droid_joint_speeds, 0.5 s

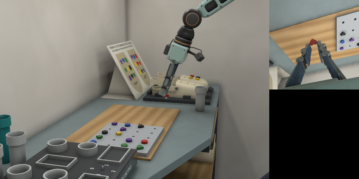R joints 15 4 22 120 -6 36 11, 488 38 132, 33 0 -94, 1 100 0, 21. Torso joints 234. Base. Camera 258 1241 401, 27 -94 -21, -96 -28 0

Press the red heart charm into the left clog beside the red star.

[0.38, -0.11, -0.32, 0.02, 0.49, 0.02, -1.03, 0.93, 0.000, 0.000, 0.000, 0.000]
